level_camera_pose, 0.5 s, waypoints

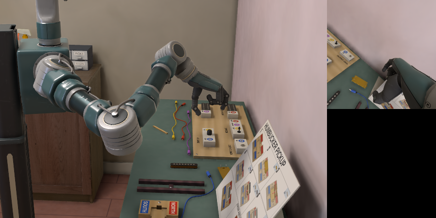R 158 474 1307, 15 99 1, 98 -15 11, 42, tips 15 7 121, 16 83 117, 6 43 74, -10 40 66, -21 39 59. Base. Camera 713, 1 34 94, 100 -2 0
R539618577515599501598485511042t500500500i500500500m500500500r500500500l500500500 B500500500

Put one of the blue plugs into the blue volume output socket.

R539656578525592529596472508016t501518485i501484491r500499501
